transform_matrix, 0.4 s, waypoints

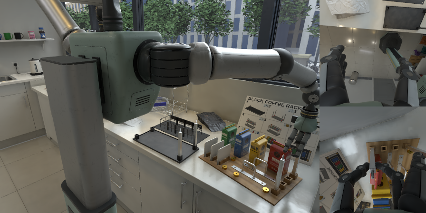R 648 -495 177, 0 0 -100, -98 18 0, 8, tips 0 -14 144, 23 94 137, 0 12 146, -23 94 137. L 308 467 551, 0 0 -100, 0 -100 0, 126, tips 0 76 145, 23 -74 147, 0 -74 147, -23 -74 147. Base. Camera -341 -598 661, 67 66 -34, 70 -71 -2
right matrix: -0.179 -0.984 -0.003 0.648 -0.984 0.179 0.001 -0.495 0.000 0.003 -1.000 0.177; gripper: 0.008; thumb: 0.000 -0.014 0.144; index: 0.023 0.094 0.137; middle: 0.000 0.012 0.146; ring: -0.023 0.094 0.137
left matrix: 1.000 0.001 -0.002 0.308 0.001 -1.000 -0.001 0.467 -0.002 0.001 -1.000 0.551; gripper: 0.126; thumb: 0.000 0.076 0.145; index: 0.023 -0.074 0.147; middle: 0.000 -0.074 0.147; ring: -0.023 -0.074 0.147
base: 0.000 0.000 0.000

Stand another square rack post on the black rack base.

right matrix: -0.183 -0.983 -0.003 0.647 -0.983 0.183 0.000 -0.495 0.000 0.003 -1.000 0.201; gripper: 0.000; thumb: 0.000 -0.003 0.139; index: 0.023 0.082 0.143; middle: 0.000 -0.006 0.138; ring: -0.023 0.086 0.141
left matrix: 1.000 0.001 -0.001 0.307 0.001 -1.000 -0.001 0.468 -0.001 0.001 -1.000 0.551
